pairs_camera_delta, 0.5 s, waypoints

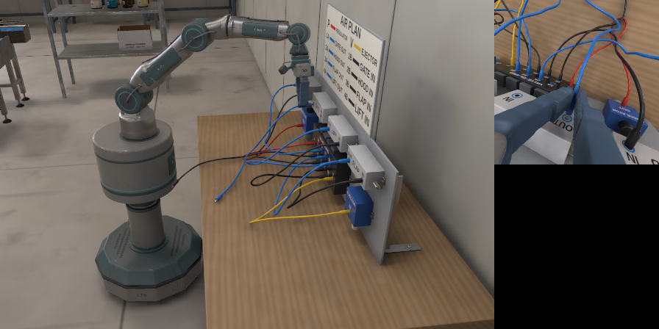R 202 -219 1642, 8 96 26, -9 -25 96, 8. Base. Camera 1663, -1 -87 -50

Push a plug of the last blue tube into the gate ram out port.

position x=+6 y=-2 z=+0 grip=-2 | base forward=+0 left=+0 turn_left=+0.0
